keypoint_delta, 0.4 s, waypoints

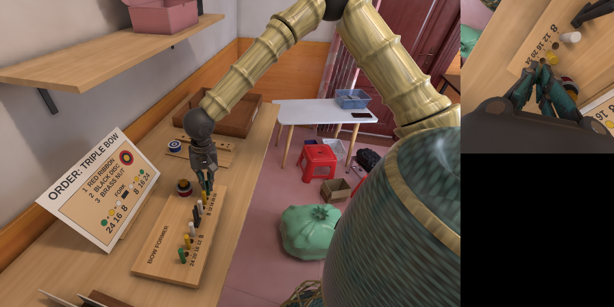R -88 558 531, 1 100 0, -98 1 -18, 8. Base. Camera 646, -1 63 78, 100 2 0

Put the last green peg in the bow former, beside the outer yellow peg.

R501505499492500500507500503 B501500500
